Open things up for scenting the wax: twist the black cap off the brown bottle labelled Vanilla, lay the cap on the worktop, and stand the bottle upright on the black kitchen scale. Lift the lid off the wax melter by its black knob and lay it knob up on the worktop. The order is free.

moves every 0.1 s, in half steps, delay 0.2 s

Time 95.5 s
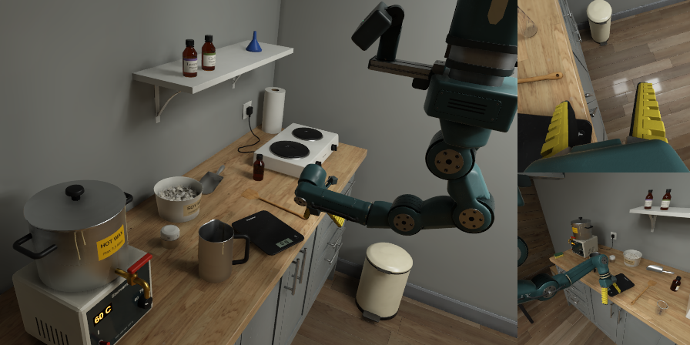C528 R570705555532588535586488451092e610653490

hold
B503500500
B510500500
B521500500
B532500500
B541501500
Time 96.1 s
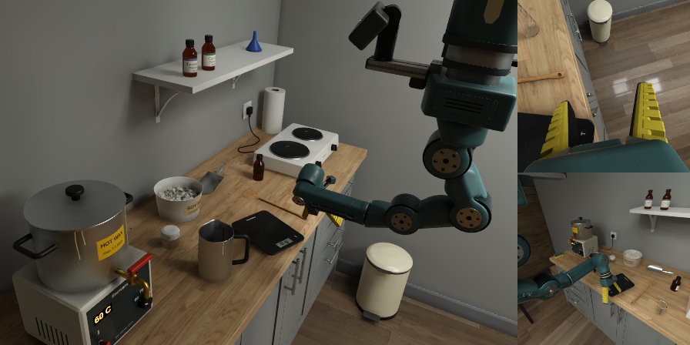C528 R567705557533588535586488451092e607653492

B548501500
B555500500
B561500500
B565501501
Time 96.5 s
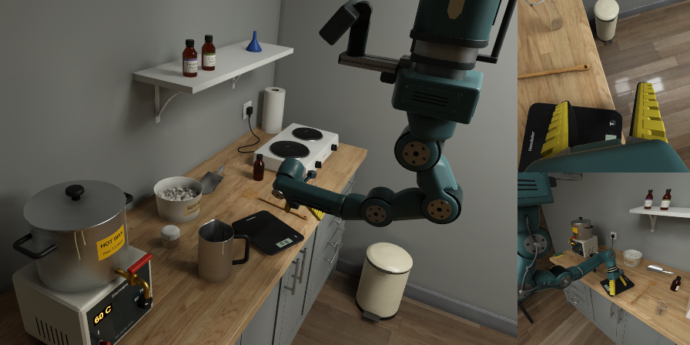C528 R548705566532588535586488451092e588653501

B567501501
B567500500
B565500500
B562501500
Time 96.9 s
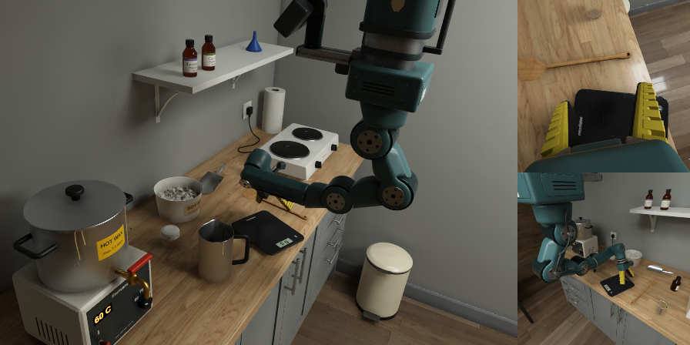C528 R522705579532588535586488451092e562653514

B558501500
B552500500
B545500500
B536501500
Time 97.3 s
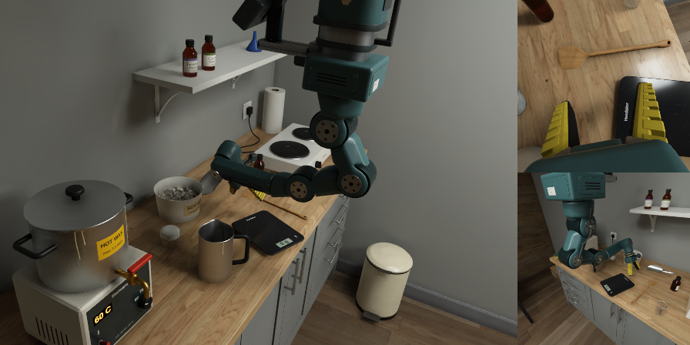C528 R499705590532588535586488451092e539653525

B527500500
B517500500
hold
hold
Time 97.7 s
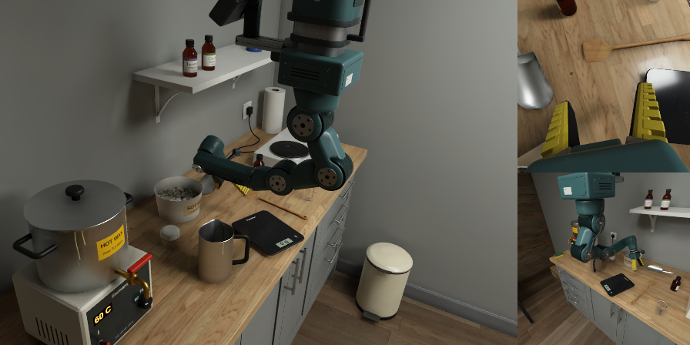C528 R487705596533588535586488451092e528653531

hold
hold
hold
R503494505506510509460
